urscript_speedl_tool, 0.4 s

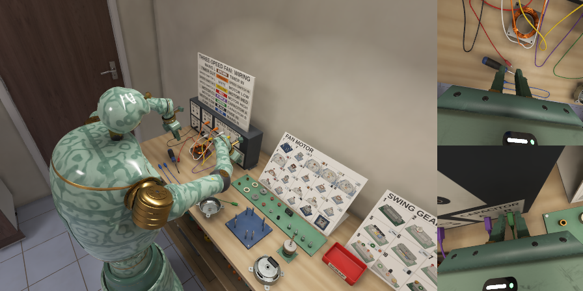R 141 874 1031, 48 79 37, 62 -1 -79, 22. L -198 764 1077, 20 97 15, 62 -1 -79, 22. Base. Camera 932, 2 60 80, 100 -4 0

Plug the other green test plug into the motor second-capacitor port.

speedl(in_tool([0.004, 0.021, -0.152, 0.04, -0.04, -0.07]), a=5) # right
rq_move(205) # right
speedl(in_tool([0.000, 0.000, 0.000, 0.00, 0.00, 0.00]), a=5) # left
rq_move(205) # left
set_base([0.000, 0.000, 0.000])
